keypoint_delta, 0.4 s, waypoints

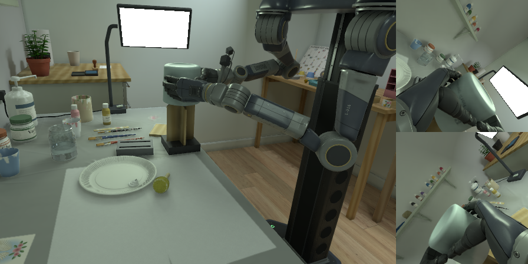R -28 174 990, -49 1 -87, -87 1 49, 96, tips 15 -14 122, 20 107 123, 4 109 125, -13 108 121, -28 99 105. L -39 174 914, -22 1 98, 98 0 22, 96, tips 15 14 122, 21 -107 124, 4 -109 125, -13 -107 121, -28 -100 104. Base. Camera 1196, 2 37 93, 100 -5 0

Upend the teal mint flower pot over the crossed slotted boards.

R499579496500500502506498494t501508503i500491503m501494501r501498501l500500500 L500581506499498499508499505t502493502i500506502m501505501r500503501 B500500500
